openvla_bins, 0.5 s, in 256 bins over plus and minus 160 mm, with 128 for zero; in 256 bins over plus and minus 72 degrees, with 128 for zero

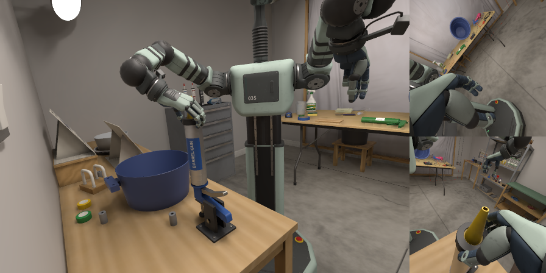R -37 -48 603, 33 70 64, 87 4 -50, 54, tips 13 6 105, 18 73 105, 3 73 105, -11 68 102. L 351 -94 474, 9 96 25, -72 24 -65, 46, tips 13 -10 104, 20 -69 105, 5 -68 105, -8 -34 56. Base. Camera 433, -10 -97 -24

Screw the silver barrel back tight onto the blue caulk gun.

128 129 127 137 218 152 124 127 129 128 128 126 127 128 126 127 128 128 128 128 128 129 128 128 128 147 128 128 128 128 128 128 128 128 128 128 128 128 128 128 128
